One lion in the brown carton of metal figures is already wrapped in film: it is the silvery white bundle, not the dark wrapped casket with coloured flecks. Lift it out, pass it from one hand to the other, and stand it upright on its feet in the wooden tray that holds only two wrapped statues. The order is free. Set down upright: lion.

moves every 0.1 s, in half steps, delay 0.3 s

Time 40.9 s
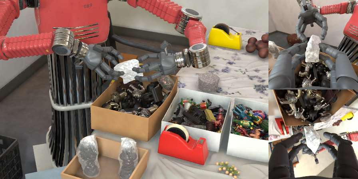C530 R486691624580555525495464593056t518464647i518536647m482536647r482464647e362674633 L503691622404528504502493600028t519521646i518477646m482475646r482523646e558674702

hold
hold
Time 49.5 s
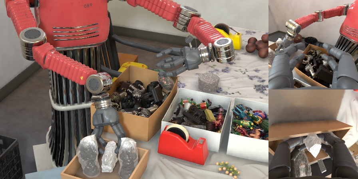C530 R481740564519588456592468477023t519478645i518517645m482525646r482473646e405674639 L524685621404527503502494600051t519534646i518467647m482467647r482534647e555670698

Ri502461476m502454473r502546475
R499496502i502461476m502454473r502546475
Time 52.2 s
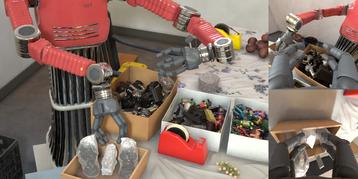C530 R481727569520587455592468478044t518470647i518530647m482531647r482470647e398666635 L524685621404527503502494600051t519534646i518467647m482467647r482534647e555670698

R503434537
R500462521
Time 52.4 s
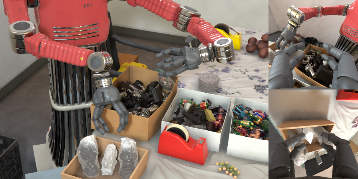C530 R481717573520587455592468478044t518470647i518530647m482531647r482469647e395661634 L524685622404527503502494600051t519534646i518467647m482467647r482534647e555669697

hold
hold
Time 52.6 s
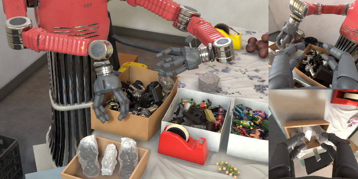C530 R482710578520587455592468478045t518470647i518530647m482531647r482469647e393658633 L524685622404527503502494600051t519534646i518467647m482467647r482534647e555669697

hold
R500496503
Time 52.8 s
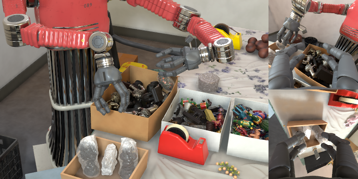C530 R482707580520587456592468478045t518470647i518530647m482531647r482469647e393657633 L524685622404527503502494600051t519534646i518467647m482467647r482534647e555669697

hold
hold
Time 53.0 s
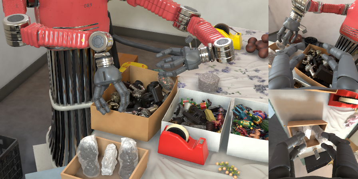C530 R482707579520587456592468478045t518470647i518530647m482531647r482469647e393657633 L524685621404527504502494600051t519534646i518467647m482467647r482534647e555669697

hold
hold
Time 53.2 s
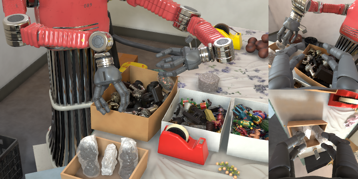C530 R482707580520587456592468478045t518470647i518530647m482531647r482469647e393657633 L524685621404527503502494600051t519534646i518467647m482467647r482534647e555669697

hold
hold
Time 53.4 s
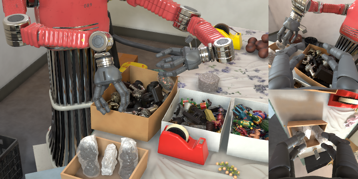C530 R482707579520587456592468478045t518470647i518530647m482531647r482469647e393657633 L524685621404527503502494600051t519534646i518467647m482467647r482534647e555669697

hold
hold
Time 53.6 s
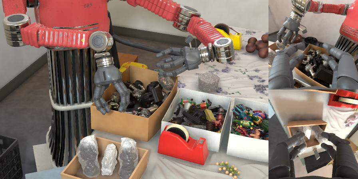C530 R482707580520587456592468478045t518470647i518530647m482531647r482469647e393657633 L524685621404527503502494600051t519534646i518467647m482467647r482534647e555669697

done
